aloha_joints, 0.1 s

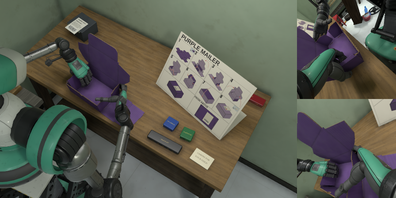R joints -8 23 -14 97 92 -26 18, 449 -82 881, 18 97 -16, 95 -22 -23, 96, tips 15 -30 112, 21 123 112, 4 124 114, -13 125 110, -29 119 91. L joints 42 22 -48 68 71 -80 -80, 470 91 820, 4 12 -99, 29 95 13, 30, tips 15 -25 125, 21 -71 125, 4 -69 125, -13 -69 122, -28 -70 109. Torso joints 347. Base. Camera -241 -602 2103, 50 22 -84, 41 -91 0
[0.738, 0.378, -0.839, 1.181, 1.247, -1.400, -1.400, 0.31, 0.015, -0.025, 0.125, 0.021, -0.071, 0.125, 0.004, -0.069, 0.125, -0.013, -0.069, 0.122, -0.028, -0.070, 0.109, -0.142, 0.406, -0.251, 1.701, 1.599, -0.453, 0.310, 1.00, 0.015, -0.030, 0.112, 0.021, 0.123, 0.112, 0.004, 0.124, 0.114, -0.013, 0.125, 0.110, -0.029, 0.119, 0.091, 0.347, 0.000, 0.000, 0.000]

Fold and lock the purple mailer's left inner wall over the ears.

[0.735, 0.376, -0.844, 1.169, 1.237, -1.390, -1.406, 0.32, 0.015, -0.025, 0.125, 0.020, -0.075, 0.126, 0.005, -0.068, 0.124, -0.013, -0.069, 0.122, -0.028, -0.071, 0.109, -0.161, 0.362, -0.224, 1.686, 1.650, -0.451, 0.174, 1.00, 0.015, -0.030, 0.112, 0.021, 0.123, 0.112, 0.004, 0.124, 0.114, -0.013, 0.125, 0.110, -0.029, 0.120, 0.089, 0.347, 0.000, 0.000, 0.000]
